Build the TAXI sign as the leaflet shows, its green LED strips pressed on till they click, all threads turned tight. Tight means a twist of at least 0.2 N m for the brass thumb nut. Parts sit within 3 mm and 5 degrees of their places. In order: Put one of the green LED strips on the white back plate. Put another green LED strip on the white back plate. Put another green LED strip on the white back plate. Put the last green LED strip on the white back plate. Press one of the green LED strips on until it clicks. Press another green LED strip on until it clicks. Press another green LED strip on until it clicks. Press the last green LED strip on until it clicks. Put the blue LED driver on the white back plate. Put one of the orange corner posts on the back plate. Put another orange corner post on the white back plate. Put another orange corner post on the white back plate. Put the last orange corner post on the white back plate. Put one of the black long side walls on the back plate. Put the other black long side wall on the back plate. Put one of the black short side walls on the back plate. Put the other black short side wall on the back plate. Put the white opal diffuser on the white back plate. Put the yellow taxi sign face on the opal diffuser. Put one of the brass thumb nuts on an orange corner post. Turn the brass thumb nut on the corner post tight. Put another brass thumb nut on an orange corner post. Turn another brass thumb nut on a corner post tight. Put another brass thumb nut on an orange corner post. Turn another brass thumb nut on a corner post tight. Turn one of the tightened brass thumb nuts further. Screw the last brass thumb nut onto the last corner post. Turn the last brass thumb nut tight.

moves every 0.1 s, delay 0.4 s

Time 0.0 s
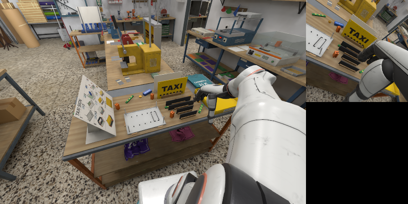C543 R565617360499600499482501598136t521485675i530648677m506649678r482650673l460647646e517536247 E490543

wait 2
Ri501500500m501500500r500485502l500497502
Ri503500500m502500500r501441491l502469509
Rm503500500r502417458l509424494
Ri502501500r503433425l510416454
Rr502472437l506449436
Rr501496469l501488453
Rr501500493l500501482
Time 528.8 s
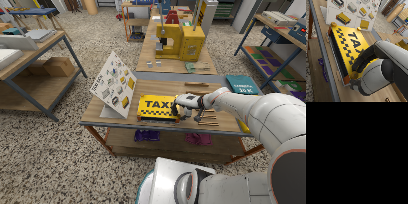C550 R537654348494600498436497577031t520541677i534593678m510594677r486557592l469556582e541530248 E511551

R501501500501478500500
R501500501501472500500
R501501501501471501500
R501501500501475501500
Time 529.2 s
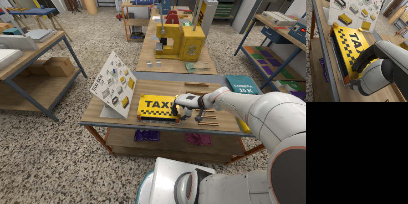C550 R537654348494600499431497572030t521541677i534592678m509593678r486557594l470555584e541530249 E511551

R500501499500482501500t500505500i500495500m500495500
R500500499500491500500
Rt500505500i500495500m501495500
R500500499499500500500t500499500i500495500m500495500
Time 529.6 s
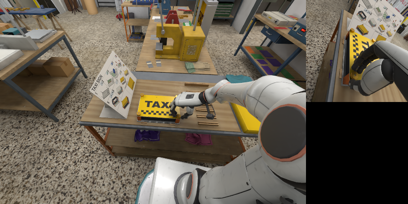C550 R537654348494600499408495540029t521541677i534592678m508591678r486557594l470555584e545530260 E511551

R500500500i500495500m500495500
Ri500494500m500499500
Rt501510498i499497499m500497499r500500499
Rt503527492i498490496m499490495r500501496l500501497
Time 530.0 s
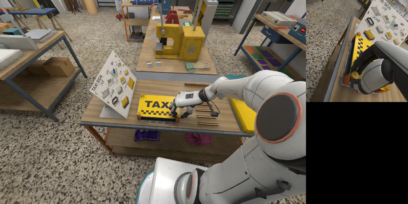C550 R537654348494600499404494528020t521545677i534586678m509586678r486557594l470555584e547531265 E511551

R501501499500507500500t504541484i496482492m499482491r500500496l501500496
R501500499499518500500t504541483i496481492m499482491r500500496l501501496
R500500500499523500500i496481492m499482491r500500496l501501496
R500500500499520499500t507542482i496480492m499480490r499500496
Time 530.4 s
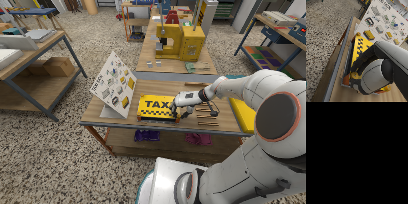C550 R537654348494600499404494528018t521545677i534583678m509584678r486557593l470555584e547531265 E511551

R500500499499517499500t509542482i497481492r499501496l500501497
R500500499499516500500t511542482r500501496l500501497
R500500499499517500500
R500500499499517499500t514542482i496484493m498478489r500501496l500501497
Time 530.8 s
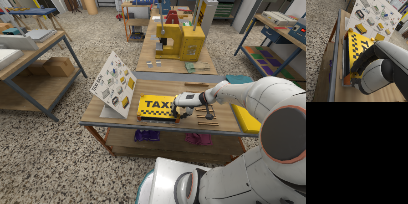C550 R537654348493600498414495551014t517547676i533581677m509584677r486557587l470557579e545530260 E511551

R500500499499513499500
Rt517541482r499501498l500501498
Rt518541482i495484493r499502498
hold
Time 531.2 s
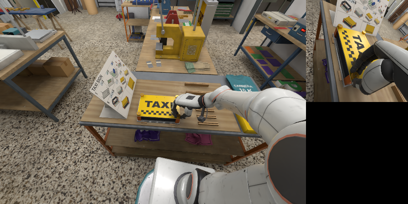C550 R537654348493600499429496571013t513548676i535579677m510585677r486558583l470558575e542530251 E511551

Rt519541482r500502499l500500499
Rt510522494i497492497m499488496r500501500
R501500500t500501500i501500500m500499500r500499501l500500501
Rt500499500i501501500m500501500
R502500500t501499500i500501500m500502500r500499500
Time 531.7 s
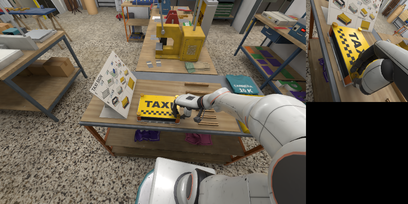C550 R537654347494600499435497576012t513548675i534579677m509585677r486560579l469559572e541530247 E511551

Rt501499500i499502500m500502500l501500500
R501500500t501498500i500502500m500502500
Rt504494500i500508500m500507500r500498503l501498503
Rt506495500i499510500m500508500r500498509
Rt506498501m500507501l501497508
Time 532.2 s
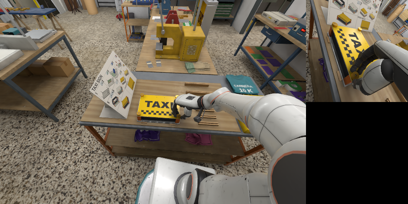C550 R537654348494600498435497576017t512546676i535582677m509587677r486559580l468559573e541530248 E511551

Rt504500501i499502501m500505501r500500504l500499505
Rm500503501r500500503l500500504
R500500500501495500500t502500500m500502501r500500503l501500502
R500500500501485500500r500500503l501499504
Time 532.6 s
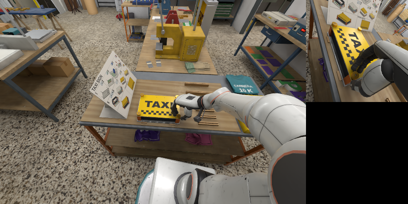C550 R537654348494600498435497576031t517541676i535591677m509594677r486557587l469557576e541530248 E511551

R501500500501474501500m500500501r500500503l501500502
R501501500502467501500m500499501l500500502
R501501500502463501500m500498500
R500501500501462500500m500498500
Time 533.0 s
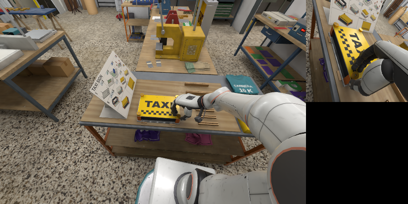C550 R537654348494600499430497572032t521541677i534592678m509596678r486557591l469556582e541530248 E511551

R500500500501465500500
R500500499501470501500m500499500l501500500
R501500500500479501500t500504500i500494500m500494500
R501500501499490500500
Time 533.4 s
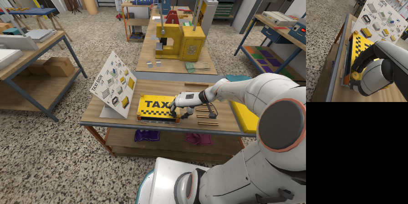C550 R537654348494600500404494529031t521541677i534592678m509595678r486557594l469556585e546530262 E511551

R501500501t500504500i500494500m500494500
Rt500501500i500493499m500494499
Rt500499500i500493500m500494500
Ri499499500m500495500
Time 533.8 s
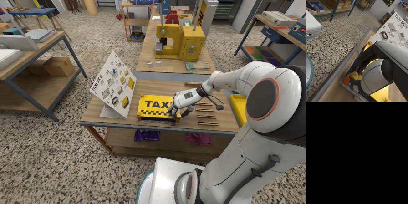C550 R537654348493600499401493491025t521543677i534588678m509590678r486557594l470556585e549533274 E511551

R501501499t500502500i499498500m500499500
R501501499500501500500t501515496i498493497m500495497r500500498l500500498
R501501499499513500500t502527492i498486495m499489494r500500496l500500496
R501501499498534499500t504535487i497481493m499484492r500500496l501500496
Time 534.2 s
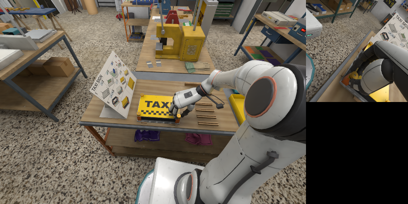C550 R537654348493600498401493490019t521543677i534583679m509584678r486557594l470556585e550533276 E511551

R501500499498549499500r500500496l501501496
R501500499498555499500r500500496l501501496
R501500500498547499500t512533488m499484493r500501496
R502500500499532499500t515533488r500501496l500501497
